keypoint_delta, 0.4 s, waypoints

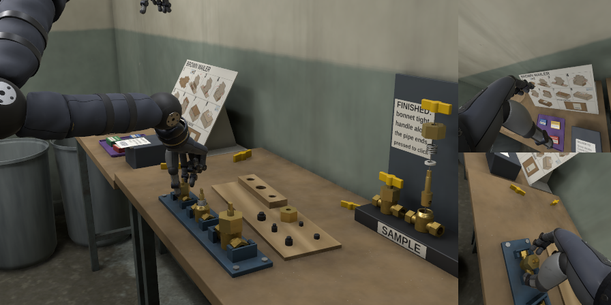R -114 397 1031, 0 100 0, 31 0 95, 45, tips 14 16 124, 24 77 126, 6 76 125, -10 40 61, -22 40 55. L -216 21 1492, 0 100 0, -48 0 -88, 96, tips 15 12 123, 21 -106 124, 4 -106 125, -13 -107 122, -28 -104 102. Base. Camera 448, -1 30 95, 100 3 0

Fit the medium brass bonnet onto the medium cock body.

R500490500499499495502499504t501500500i500500500m500500500r500500503l500499505 L500500500 B500500500
